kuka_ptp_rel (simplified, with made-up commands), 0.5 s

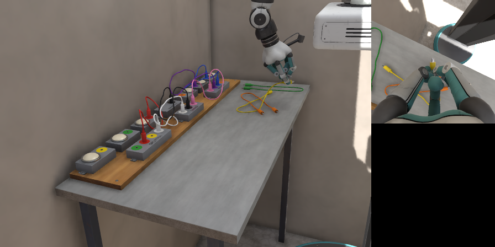R joints 27 41 131 -41 31 -49, 284 -208 110, -38 -18 -91, 41 84 -34, 21, tips 0 21 114, -5 4 130, 7 9 146, 15 -17 85, -11 -5 146. Torso joints 884. Base. Camera 78 1074 473, 41 -83 -38, -91 -42 -5

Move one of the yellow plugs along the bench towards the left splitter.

PTP_REL {A1 -5.63, A2 -0.21, A3 2.03, A4 26.09, A5 0.71, A6 9.78}
GRIP(6.3)
